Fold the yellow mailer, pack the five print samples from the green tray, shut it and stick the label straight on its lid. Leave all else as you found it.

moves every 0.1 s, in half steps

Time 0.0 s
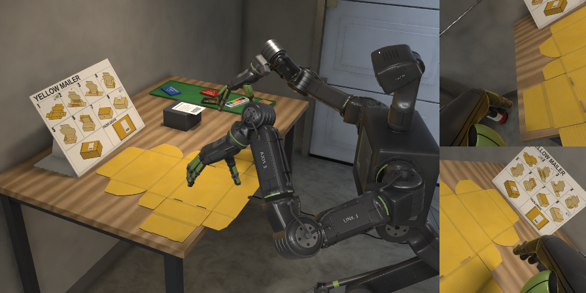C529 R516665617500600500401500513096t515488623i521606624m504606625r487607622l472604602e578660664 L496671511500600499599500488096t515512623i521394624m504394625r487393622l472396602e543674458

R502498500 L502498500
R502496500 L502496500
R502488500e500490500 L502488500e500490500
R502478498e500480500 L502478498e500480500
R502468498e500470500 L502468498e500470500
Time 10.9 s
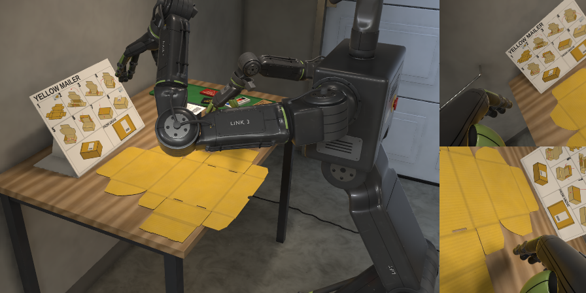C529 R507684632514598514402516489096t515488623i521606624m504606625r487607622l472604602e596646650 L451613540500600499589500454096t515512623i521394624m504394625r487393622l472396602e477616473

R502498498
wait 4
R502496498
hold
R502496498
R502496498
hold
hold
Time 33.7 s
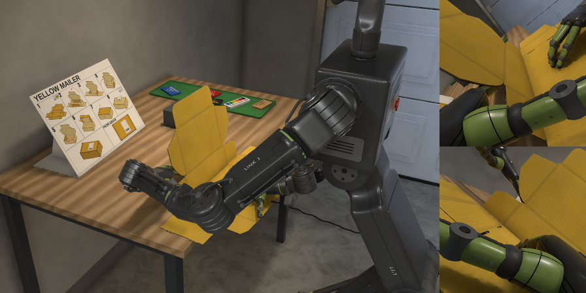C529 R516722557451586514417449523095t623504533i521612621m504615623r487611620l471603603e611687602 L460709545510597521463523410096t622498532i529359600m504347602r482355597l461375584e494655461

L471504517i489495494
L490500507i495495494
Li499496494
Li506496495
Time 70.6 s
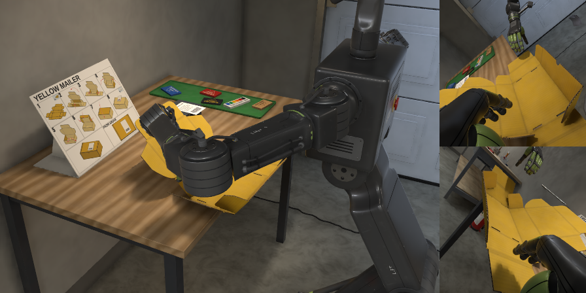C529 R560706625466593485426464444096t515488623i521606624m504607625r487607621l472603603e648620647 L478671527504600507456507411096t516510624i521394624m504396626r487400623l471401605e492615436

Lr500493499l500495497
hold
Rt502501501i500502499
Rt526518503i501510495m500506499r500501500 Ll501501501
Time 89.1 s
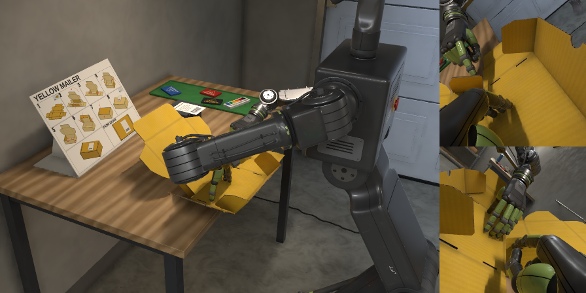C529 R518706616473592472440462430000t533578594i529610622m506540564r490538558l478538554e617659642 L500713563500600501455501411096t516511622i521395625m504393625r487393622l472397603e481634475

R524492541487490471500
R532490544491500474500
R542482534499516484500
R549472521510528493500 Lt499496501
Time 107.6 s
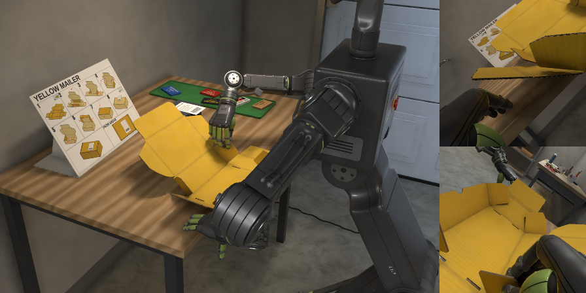C529 R507696609504599484460487409000t515538624i521550626m503550625r487548621l472549609e586656642 L492717505471591530564542436096t515512623i521396625m504394626r487393622l472397603e509630422

hold
L500498500
hold
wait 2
Rt501533483i497476488m501495498 L490484507500502502500
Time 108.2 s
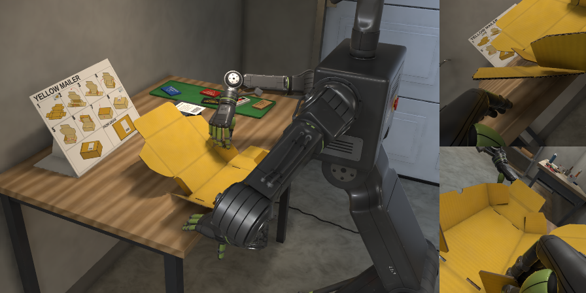C529 R507696609504599484460487409000t515538624i521550626m503550625r487548621l472549609e586656642 L491717505471591530564542436096t515512623i521396625m504394626r487393622l472397603e509630422

L479468515502504502500
L491462522502500502500
L513462527502496504500
R508498494506502508500 L522460531504494504500
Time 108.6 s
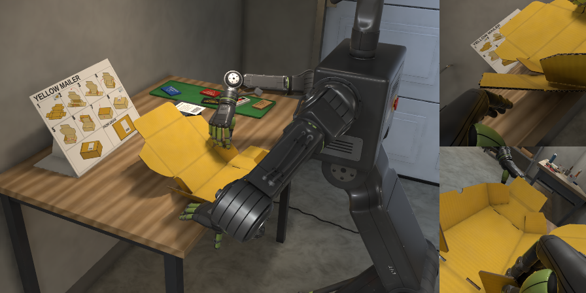C529 R507696609504599484460487409000t515538624i521550626m503549625r487548621l472549609e586655642 L490709510469590531563544436096t515512623i521396625m504394626r487393622l472397603e508629422

R517500489513504517500 L526460531504494504500
R523500485519504525500 L530464534506494504500
R525502483521504529500 L532468534506492504500
R525502483522504529500t500534482m501494497 L530474532506492502500i499498499
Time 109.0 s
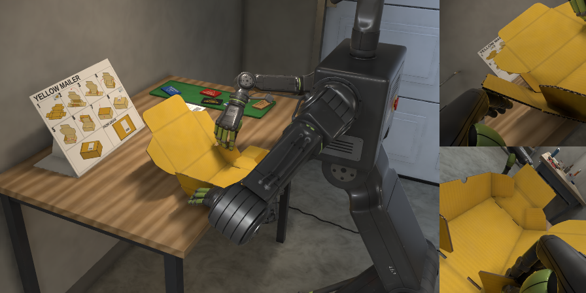C529 R510696606487599497459492409000t515538624i521550626m503549625r487548621l472549609e596656644 L495702517464587533565548442096t515512623i521396625m504394626r487393622l472397603e507633425

R523504483522506529500 L528480532508492502500e484536529
R523506481521506529500 L530484532508492502500e484542535
R523508481520506531500 L530488532508492500500i500496499
R523510483520506531500 L530490532508490500500
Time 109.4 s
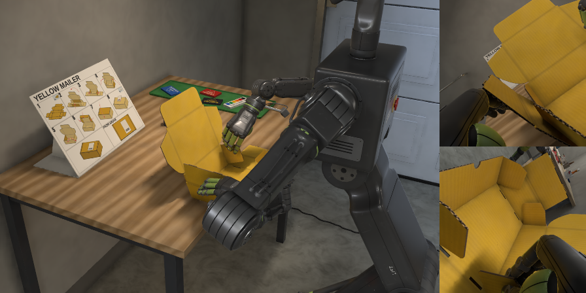C529 R514697603465593515456498410000t515538624i521550626m504549625r487548621l472549609e608657644 L501698524461585536568552449096t515512623i520396625m504394626r487393622l472397603e504642431

R523510483520506531500 L532490532510492501500i501496498
R521512483520506531500 L530490532510492501500
R519512485519506529500 L526490529508492502500
R513508491513504521500 L517494519i501501500
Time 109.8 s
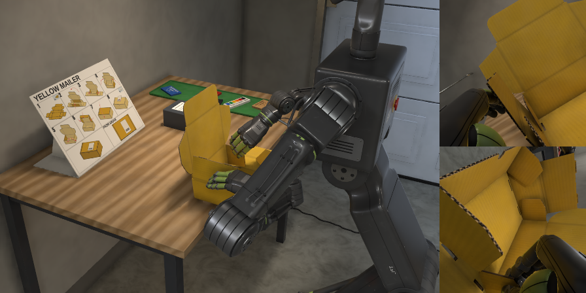C529 R517700600447579530452501412000t515538624i521550626m504549625r487548621l472549609e620660640 L508696531458582539571556457096t515512623i521393623m504394626r487393622l472397603e505653440

R506502494507502512500 L508498506i501502501
R502500496 L502498502500500500500
Li501501501
hold
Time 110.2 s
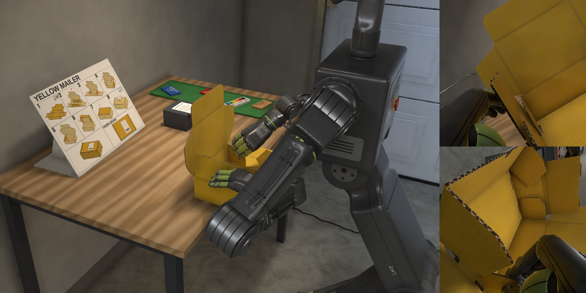C529 R518700600443575533451501413000t515538624i521550626m504549625r487548621l472549609e622662639 L509696532458582539571557458096t515512623i521396624m504394626r487393622l472397603e505655441

Li501498499
hold
R502500500502500500500
Li501499499
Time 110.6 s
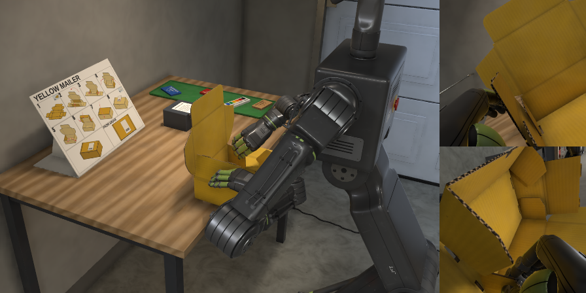C529 R518700600443575533451502413000t515538624i521550626m504549625r487548621l472549609e622662639 L509696532458582539571557458096t515512623i521395624m504394626r487393622l472397603e505655441

Li500501500
R500506498504500502500 Li500503501
R502512496508500502500 Li500505502
R502516494508500502500 Li500506502
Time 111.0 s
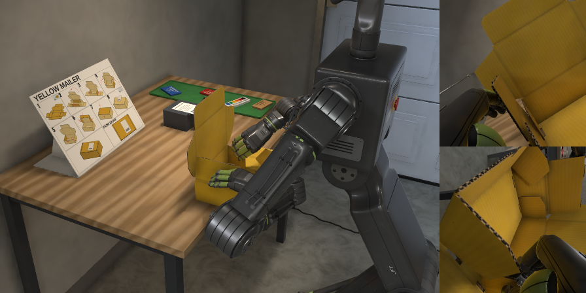C529 R518701599442574536451504413000t515538624i521550626m504549625r487548621l472549609e623663637 L509696532458582539571557458096t515512623i521398625m504394626r487393622l472397603e505655441

R502518494508500502500 Li501505502
R504522496510500503500 Li501504501
R502524498510500501500 Li501504501
R502526498508500498500m501495497r501497499
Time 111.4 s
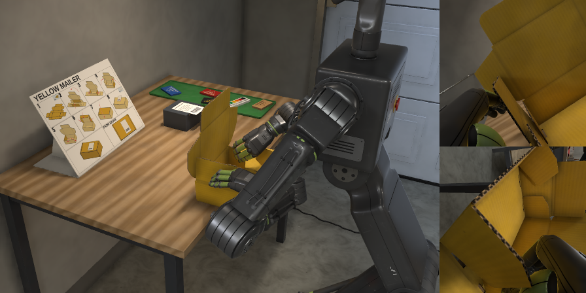C529 R518703598440569540451508413000t515538624i521550626m504548625r488546620l472549609e624666634 L509696532458582539571557458096t515512623i521403626m504394626r487393622l472397603e505655441

R504528498508498498500t505535482i497478489m501492495r501498499
R504528500
R504528500
hold
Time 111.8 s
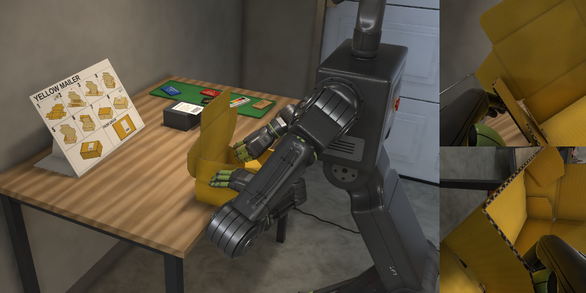C529 R518703598438566543451510413000t514537624i521550626m503548624r489545620l472549609e624667633 L509696532458582539571557458096t515512623i521404626m504394626r487393622l472397603e505655441

hold
R504528502
R504530502
hold
hold
Li501500500
R504530502 Li501500500
Li500499500
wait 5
Li501499499
hold
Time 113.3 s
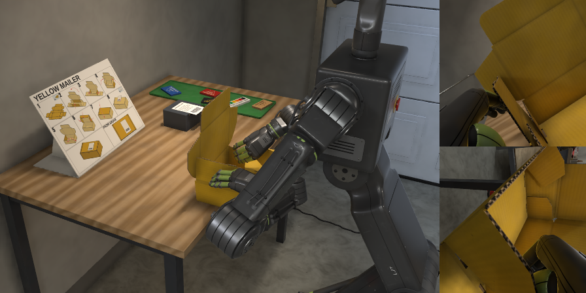C529 R518703598438566543451510413000t513537624i521550626m503548624r489545620l472549609e625667633 L509696532458582539571557458096t515512623i521404626m504394626r487393622l472397603e505655441

Li501498499
hold
Li500499500
Li500500501
R504530502 Li500501501
Li500502500
Li501502500
Li501503501
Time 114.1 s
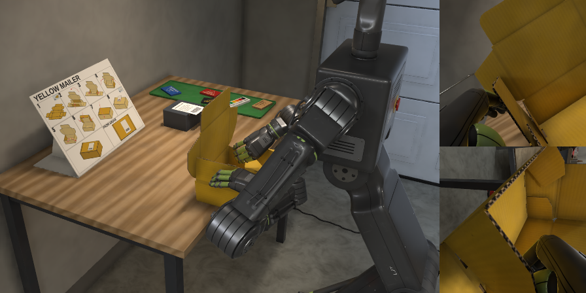C529 R518703598438566543451510413000t513537624i521550626m503548624r489545620l472549609e625667633 L509696532458582539571557458096t515512623i520404626m504394626r487393622l472397603e505655441

hold
hold
Li500499499
Li501497499
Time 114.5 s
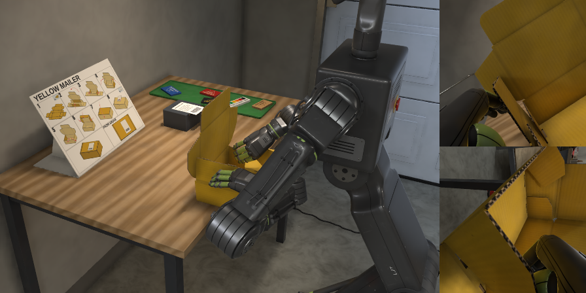C529 R518703598438566543451510413000t513537624i521550626m503548624r489545620l472549609e625667633 L509696532458582539571557458096t515512623i521406627m504394626r487393622l472397603e505655441

hold
Li501499500
hold
hold
Li500499500
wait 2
Li500498499
R502530502 L496500502
R500530500 L492500502 B498498501
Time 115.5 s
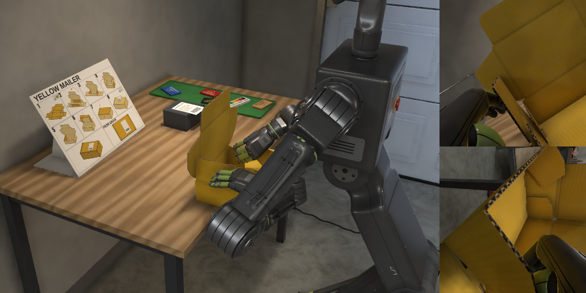C529 R518703598438566543451510413000t513537624i521550626m503548624r489545620l472549609e624667633 L509696532458582539571557458096t515512623i520403626m504394626r487393622l472397603e505655441

R496530500498502494500 L486500501500502500500i501499500 B496496503
R494530502 L484500501 B494493505
R490530501498502492500 L480500501500502500500i501501501 B493492506
R488530501498502492500 L478500503e486480493 B492491506
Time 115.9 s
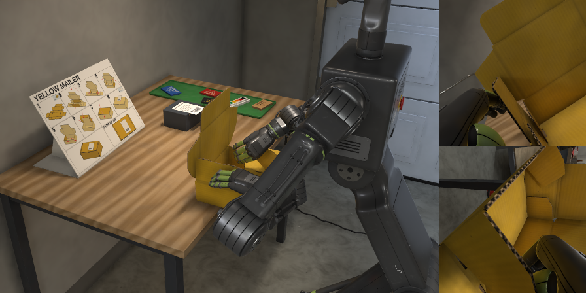C529 R518703598438566543451510413000t513537624i521550626m503547624r489545620l472549609e624669633 L509696532458582539571557458096t515512623i521402626m504394626r487393622l472397603e509652439

R486530499498502494500 L476500501500504500500 B491490506
R488530499500502494500 L476500501i500498499 B491490506
R490530499500502492500 L480500501 B493492506
R494530500498502492500 L484500503500502500500i501498499 B495494505
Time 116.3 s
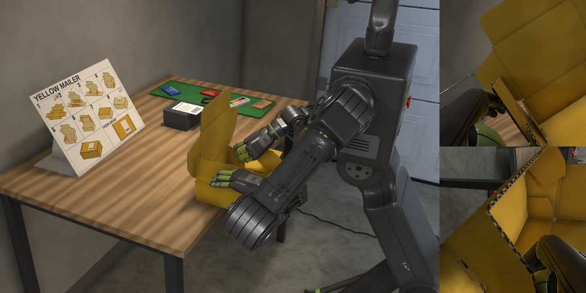C529 R518704598438566543451510413000t513537624i521550626m503548624r489545620l472549609e624671634 L509696532457582539571557458096t515512623i520401626m504394626r487393622l472397603e514648438

R496528500 L486498501i501501500 B496496503
Li501501501
R504530500 L498500502i501501501
Li501502500
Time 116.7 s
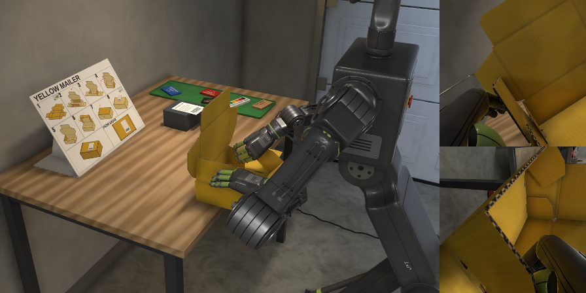C529 R518704598438566543451510413000t513537624i521550626m503548624r489545620l472549609e624672634 L509696532457581539571557458096t515512623i520402626m504394626r487393622l472397603e515647438

R506532502 Li501499499
R506532502 Li501498499
Li501500500
Li501501501
Li501502501
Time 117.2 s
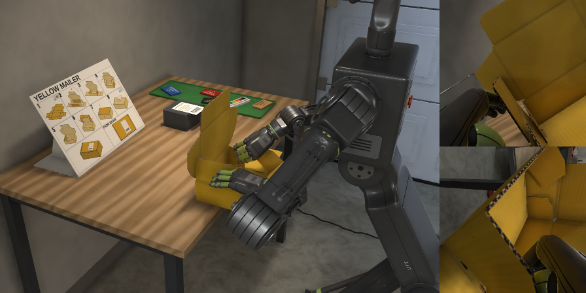C529 R518704598438566543451510413000t513537624i521550626m503548624r489545620l472549609e624672634 L509696532457581539571557458096t515512623i521402626m504394626r487393622l472397603e515647438

hold
Li501500500
hold
Li501499500
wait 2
Li501498499
R506530502
Li501497499
hold
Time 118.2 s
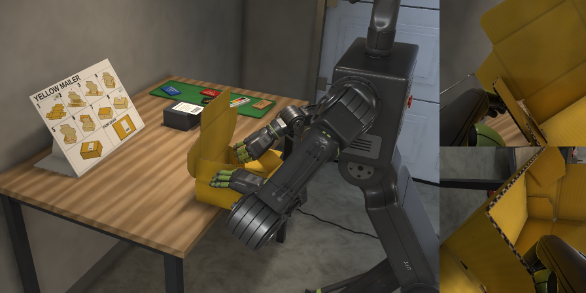C529 R518704598438566543451510413000t513537624i521550626m503548624r489545620l472549609e624672634 L509696532457581539571557458096t515512623i521402626m504394626r487393622l472397603e515647438

hold
Li501499500
Li501500500
hold
Li501500500
Li501500500
Li501501500
hold
hold
Li501501500
Li501502501
hold
Li501503501
hold
hold
hold
hold
hold
Li500501500
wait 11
Li501501500
L498500502
hold
Li501501501
Li501502501
hold
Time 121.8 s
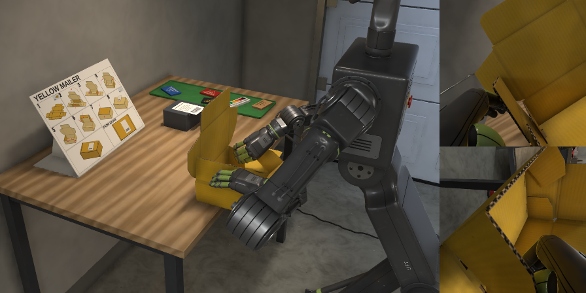C529 R518704598438566543451510413000t513537624i521550626m503548624r489545620l472549609e624672634 L509696532457581539571557458096t515512623i521405626m504394626r487393622l472397603e515647438

hold
Li501501500
Li501500500
Li501499499
hold
Li500499500
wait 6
Li501499499
Li501498499
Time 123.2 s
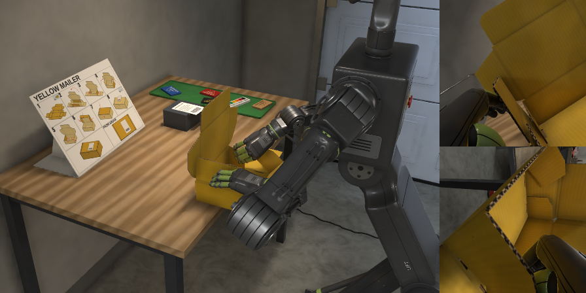C529 R518704598438566543451510413000t513537624i521550626m503548624r489545620l472549609e624672634 L509696532457581539571557458096t515512623i521404626m504394626r487393622l472397603e515647438

hold
Li501498500
Li501499500
Li501500500
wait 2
Li500501500
hold
Li500501501
Li500501501
Li501502501
hold
Li501501500
Li501500500
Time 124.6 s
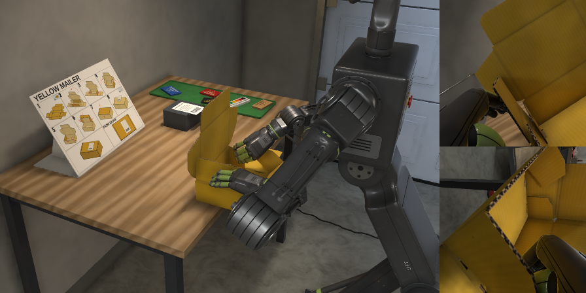C529 R518704598438566543451510413000t513537624i521550626m503548624r489545620l472549609e624672634 L509696532457581539571557458096t515512623i521405627m504394626r487393622l472397603e515647438

R504530502497500490500 Li501499499
R504528502493500480500
R502526504489500471500 Li500499500
R502528504488500469500
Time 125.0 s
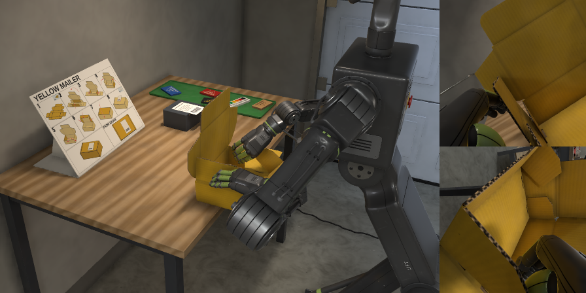C529 R518704598445574539452511413000t513537624i521550626m503547623r489545620l472549609e620670636 L509696532457582539571557458096t515512623i521404626m504394626r487393622l472397603e515647438

R502528504488498469500
R502528504488498469500
R502528502489500471500
hold
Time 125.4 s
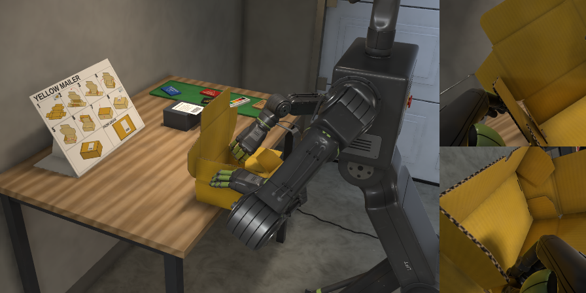C529 R518704598458584534454512412000t514537624i521550626m503547623r489544619l472549609e612668639 L509696532457581539571557458096t515512623i520404627m504394626r487393622l472397603e515647438

Li501499499
Li501498499
hold
Li501498500
Li501499500
Li501500500
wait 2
Li500500501
Li500501500
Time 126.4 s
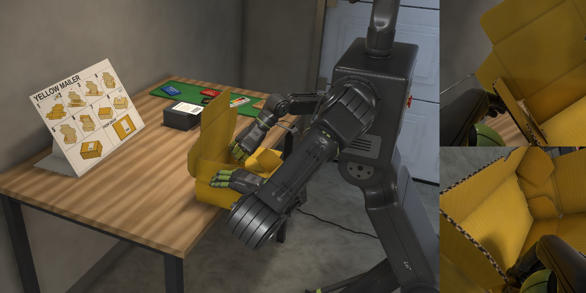C529 R518704598458584534454512412000t514537624i521550626m503547623r489544619l472549609e612668639 L509696532457582539571557458096t515512623i521404626m504394626r487393622l472397603e515647438

Li500501500
hold
Li501502501
hold
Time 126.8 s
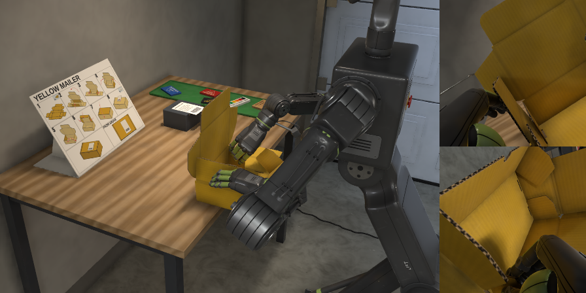C529 R518704598458584533454512412000t514537624i521550626m503547623r489544619l472549609e612668639 L509696532457581539571557458096t515512623i521405627m504394626r487393622l472397603e515647438

hold
Li501500500
Li501498499
hold
Li501497499
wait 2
Li500498500
hold
Li500499500
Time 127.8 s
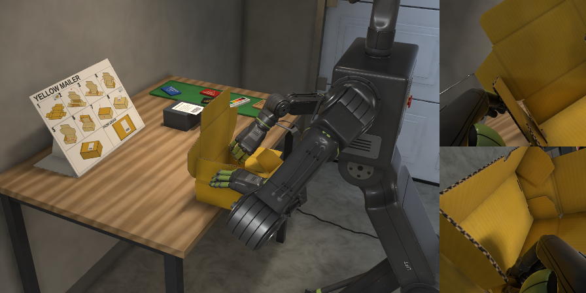C529 R518704598458584534454512412000t514537624i521550626m503547623r489544619l472549609e612668639 L509696532457582539571557458096t515512623i521403626m504394626r487393622l472397603e515647438

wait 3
Li501499500
hold
hold
Li501500500
hold
Li501499499
Li501498499
Li501497499
Li501498500
Li501499500
Li501500500
Li501501500
hold
hold
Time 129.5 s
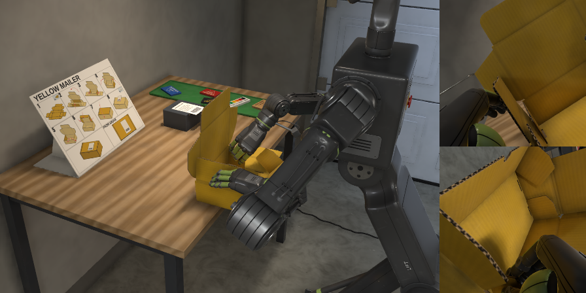C529 R518704598458584533454512412000t514537624i521550626m503547623r489544619l472549609e612668639 L509696532457581539571557458096t515512623i521403626m504394626r487393622l472397603e515647438

Li500501500
hold
Li500502501
hold
Li501503501
L504500502502498498500
L518500507506490496500
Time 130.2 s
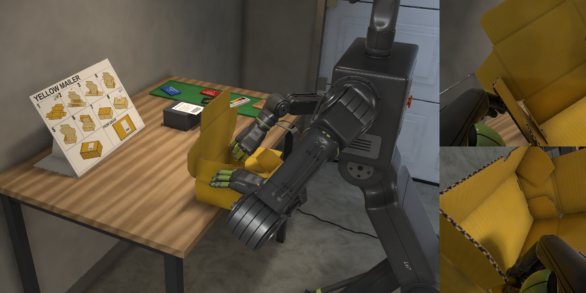C529 R518704598458584533454512412000t514537624i521550626m503547623r489544619l472549609e612668639 L509696532458581540571557459096t515512623i521405627m504394626r487393622l472397603e515647438

L531500514512484495500
R506526502 L539502518516482493500i501500500
L541502520517480491500
L537500524519482489500
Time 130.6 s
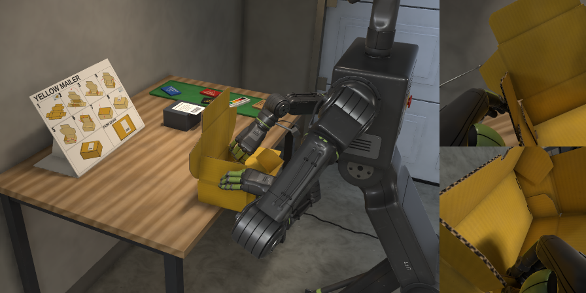C529 R518704598458585533454512412000t514537624i521550626m503547623r489544619l472549609e612668639 L517696535456579543579557476096t514512623i520404626m504394626r487393622l472397603e519659444

R506526502 L527500527523484487500
L508498530521490487500t504500501i502500500e505524526
L490498534515496487500t508499501
R506528502 L472496537507502488500t512498502i503499500
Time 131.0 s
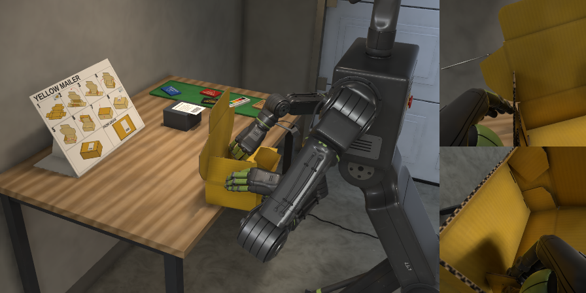C529 R518704598458584534454512412000t514537624i521550626m503547623r489544619l472549609e612668639 L520696539460577550585551490096t506515621i519404626m504394626r487393622l472397603e521664449

L460494536503504490500t513497502
L454494530499504490500t507496502
L458494528495506490500t504495502i504501501
L472498531486510493500t503495502i504502501e469482522
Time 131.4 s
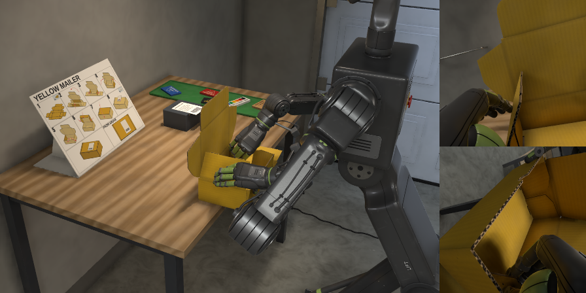C529 R518704598458584534453512412000t515536624i521550626m503546623r489544619l472549609e612668639 L512695545467580550589544488096t518515622i519401626m504394626r487393622l472397603e516660450

L488502537476514493500t502494502i504504501
L498506540470516490500t501495502
L504510538467516488500t500495501i505505501
L506512534465514486500t499495502i504507502
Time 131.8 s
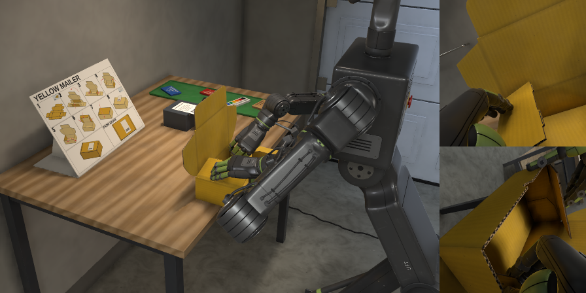C529 R517704599458584534453512413000t515536624i521550626m504545622r489544619l472549609e612668639 L511696551476590536589535472096t518512623i522400626m504394626r487393622l472397603e510659458

L507512528465512486500t499496501i502508502
L505514522469510486500t499497501
L503512518473508487500t499499501i500503501
L501512510485506489500t500499500i499497499m501505501
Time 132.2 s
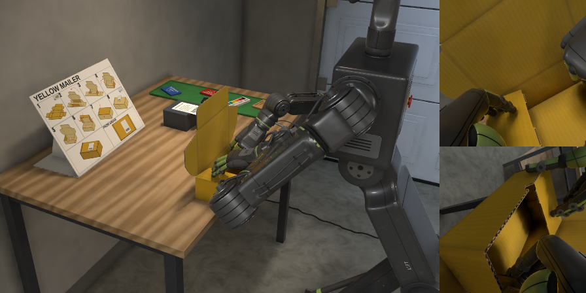C529 R518704599458584534453512412000t515536624i521550626m504545623r489544619l472549609e612668639 L512697555484597516590521461096t516509624i524407628m503390624r487391621l472397603e506659470

L500510504i498490497m502506501
Lt499503499i498489497m501507501r500503501
L498508498i498491498m501506501r500504502
Lt499503499i499496499m500506501
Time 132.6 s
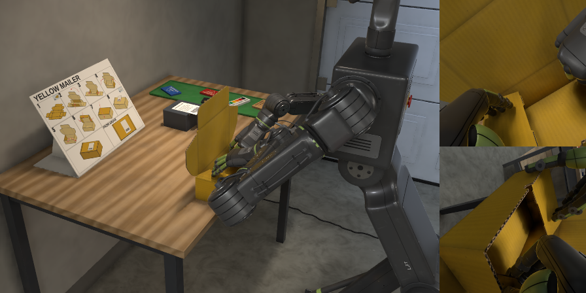C529 R518704599458584534453512412000t515536624i521550626m504545623r489544619l472549609e612668639 L512697556485598515589519459096t515511623i521395624m505393625r487391621l472397603e506658470

Lr501505502
Lt500501500
Lm499504501
Lr500505501
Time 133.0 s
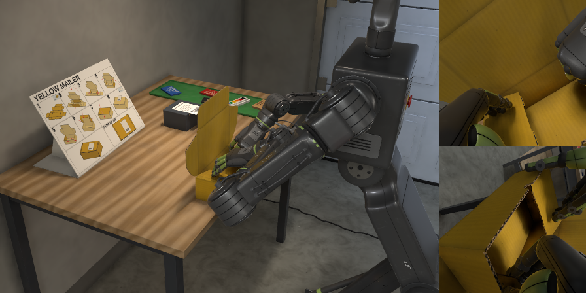C529 R517704599458584534453512412000t515536624i521550626m504545623r489544619l472549609e612668639 L512697556485598515589520459096t515513623i521395624m505394625r488391621l472397603e506658470

Lr500506501
Lm499503501
hold
Lm499502501r500506502
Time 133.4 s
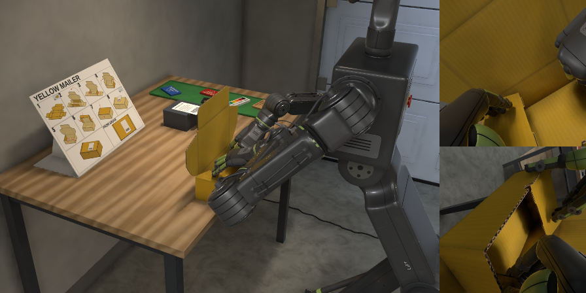C529 R517704599458584534453512412000t515536624i521550626m504545623r489544619l472549609e612668639 L512697556486598515589519459096t515512623i521395624m504395626r488392621l472397603e506658470

hold
L502508494496504496500
L510512493492516498500e492488492
L517514489490526499500m499502500e491482483
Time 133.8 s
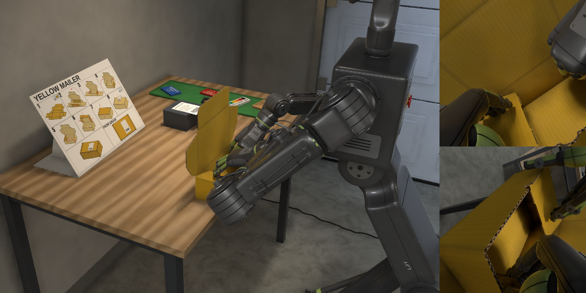C529 R517704599458584534453512412000t515536624i521550626m504545622r489544619l472549609e612668639 L514698555486598513585519451096t515512623i521395624m504394626r488393622l472397603e505657470

L517514487490532501500e491478474
L513512483492534502500r499506502e492472464
L503510480496536500500e493462452
L495508480498536498500
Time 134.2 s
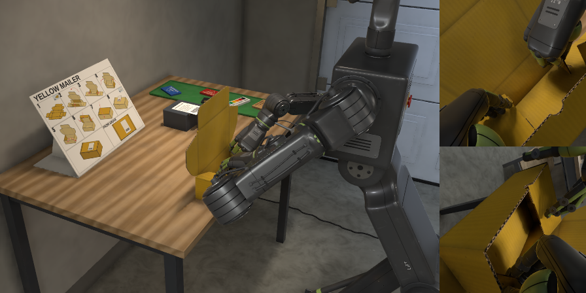C529 R517704599458584534453512412000t515536624i521550626m504545622r489544619l472549609e612668639 L515699552486598513569519430096t515512623i521395624m503395626r487394622l472397603e503651462

L491506478500536498500
L487506477500536498500m501500500r501504501
L485506479500536498500m501499500
L485506481500534500500r501503500
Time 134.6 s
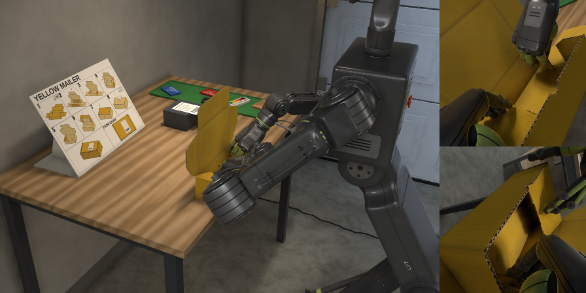C529 R517704599458584534453512412000t515536624i521550626m504545622r489544619l472549609e612668639 L513700548489598517547520414096t515512623i521395624m504395626r488395622l472397603e503641450

L485504483500532500500m500499500
L487504487500524498500r500502500
L490504491500512498500
Lr499501501
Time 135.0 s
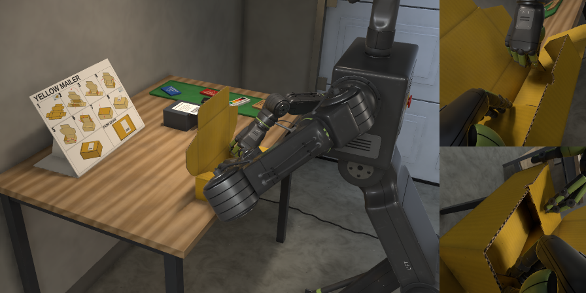C529 R517704599458584534453512412000t515536624i521550626m504545622r489544619l472549609e612668639 L512700546492598519534521408096t515512623i521395624m504393625r488395622l472397603e504635444

Lr499501501
Lr499500501
L494504498500504500500t500495501i500505501m500505500r499505500l500504502
L486504499502516508500r499504500e494482498
L478504499501526512500t500494501i500504501m500505500l500505502e494476498
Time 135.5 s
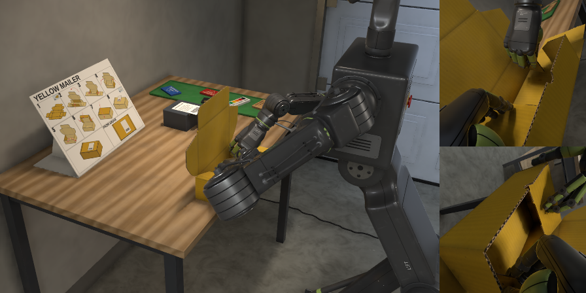C529 R517704599458584534453512412000t515536624i521550626m504545622r489544619l472549609e612668639 L511700546490597521528523407095t515508624i521401626m504396625r488397622l473402605e504633444

L474504499501528514500t500493500m500505500r500504500l500505502e496478494
L474504499503530514500t500494500i500498499m500505500r500504500l499505502e496478496
L476504499503530516500t500495500i500498499m500505500r500504500l499506502e492476500
L476504499503530516500t500494500i500493498m500499500r500504500l499505501
